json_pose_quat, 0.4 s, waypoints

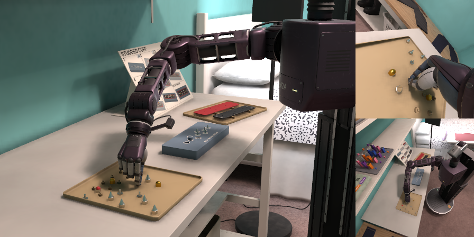R 526 -14 21, 0 0 -100, 46 89 0, 0, tips 13 32 104, 14 46 106, 6 37 59, -9 34 53, -18 33 48. Base. Camera 695 994 475, -25 -93 -27, -97 26 0
{"arm": {"position": [0.526, -0.014, 0.021], "rotation": [0.000, 0.234, 0.972, 0.001], "gripper": 0.000, "thumb": [0.013, 0.032, 0.104], "index": [0.014, 0.046, 0.106], "middle": [0.006, 0.037, 0.059], "ring": [-0.009, 0.034, 0.053], "little": [-0.018, 0.033, 0.048]}, "base": [0.000, 0.000, 0.000]}

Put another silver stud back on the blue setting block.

{"arm": {"position": [0.514, -0.027, 0.067], "thumb": [0.013, 0.036, 0.103], "index": [0.014, 0.042, 0.105]}}
